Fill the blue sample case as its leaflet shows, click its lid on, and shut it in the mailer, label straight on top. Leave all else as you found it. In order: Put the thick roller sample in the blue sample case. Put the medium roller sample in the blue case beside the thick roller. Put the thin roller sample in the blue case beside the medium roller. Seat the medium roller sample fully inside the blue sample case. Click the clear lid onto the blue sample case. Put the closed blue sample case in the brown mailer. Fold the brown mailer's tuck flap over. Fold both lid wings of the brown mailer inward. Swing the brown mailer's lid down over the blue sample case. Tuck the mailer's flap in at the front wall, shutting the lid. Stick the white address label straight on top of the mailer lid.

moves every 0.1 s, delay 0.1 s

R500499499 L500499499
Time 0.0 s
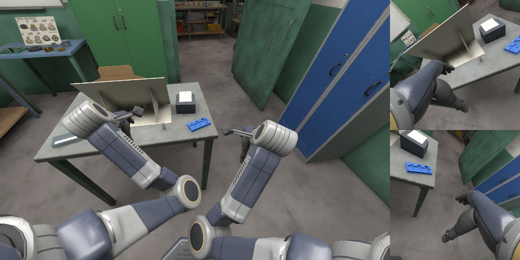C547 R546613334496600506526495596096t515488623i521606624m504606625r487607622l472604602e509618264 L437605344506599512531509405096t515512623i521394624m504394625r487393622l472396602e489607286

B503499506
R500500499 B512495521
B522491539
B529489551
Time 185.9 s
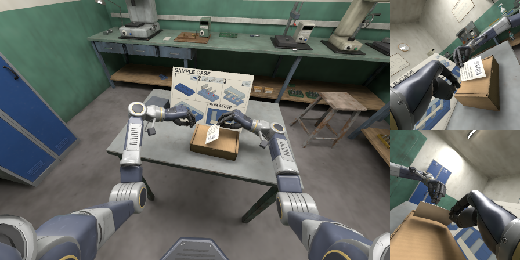C547 R529618371417551522456415527000t516541624i523549625m506550625r490543556l478542551e575620280 L495617368555582515421557479000t510452617i520459621m509448627r490458559l478459553e447621289

R502506498501499501500 Lt500499498i504496503m493507497l500499498
R504506498503498501500 Lt499507501i503491504m495503499r500499498l500499498
R504505498504498501500 Lt501507503i502492503m502502500
R504505498503498499500 Lt501505502i500496501r500500501l501501501
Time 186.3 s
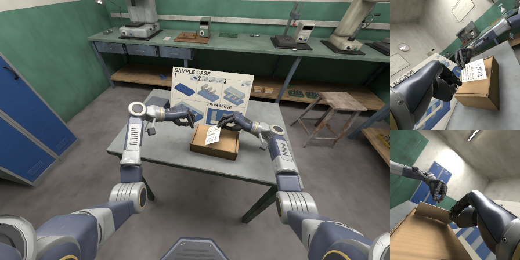C547 R529621371416549522456414525000t516541624i523549625m506550625r490543556l478542551e575620281 L495617368555582515421557479000t509454617i525455624m501449627r490457556l478458551e447621289

R504505498502497496500 Lt501496499i498503499m500504498r500501503l501502503
R503505498501497494500 Lt504478490i496510495m501513491r500501503
R502506498501497493500 Lt506465480i495516491m499519487l500500501
R502505499500498491500 Lt504472484i496511493m497517488r499499497l500499498
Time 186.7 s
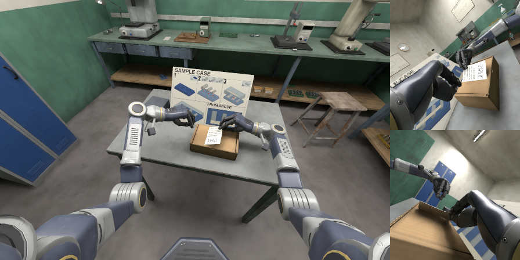C547 R531624370418553520450416520000t516541624i523549625m506550625r490543556l478542551e576618283 L495617368555582515421557479000t511454618i523458623m508449627r490458559l479460553e447621289

R501504499499499490500e509494503 Lt502481490i499504498m494515492r499499497
R499503499499499489500 Lt502490494i501500500m493510494
R498503499498499489500 Lt501498498i502496502m494506497r500499498l500499498
R498502499498500490500 Lt500507501i502493504m495502500r500499498
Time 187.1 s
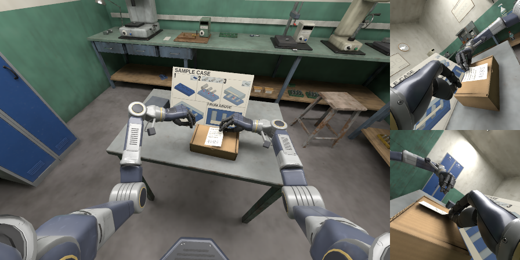C547 R532627370427566517437425520000t516541624i523549625m506550625r490543556l478542551e579616284 L495617368555582515421557479000t510452618i522459622m504447627r490457556l478458551e447621289

R498502500498500490500 L499500499t501508502i502493503r500499499l500499500
R498501500498500493500 Lr500501502l501501502
R498500499499500496500 Lt501495499i499502499m501504497r500502504l501502504
Lt504477491i497509495m501513491r500502504
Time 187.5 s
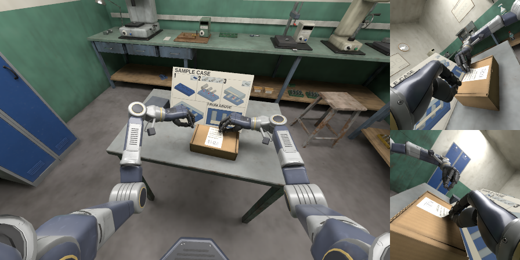C547 R532628371435574515429433522000t516541624i523549625m506550625r490543556l478542551e580615285 L495617368555582515421557479000t511459619i523454624m503449627r490457556l478458551e447621289

Lt507464480i495516491m499519486r500500502l500500501
Lt506471484i496510494m497516489r500499497l500499498
Lt504481489i498504497m495514492r500499497
Lt503490494i501501500m494510495l500499498
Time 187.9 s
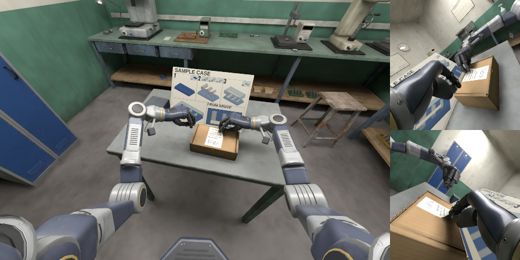C547 R532628371436575515428434522000t516541624i523549625m506550625r490543556l478542551e580615285 L495617368555582515421557479000t512452618i521459622m509448627r490458558l478459553e447621289

Lt502498498i502497502m494506498r500499498l500499498
Lt501506501i502494503m496502500r500499498
Ri492476486m498480486 Lt502507501i501494502m502501500r500499499l501500500
Lr500501502l501501502
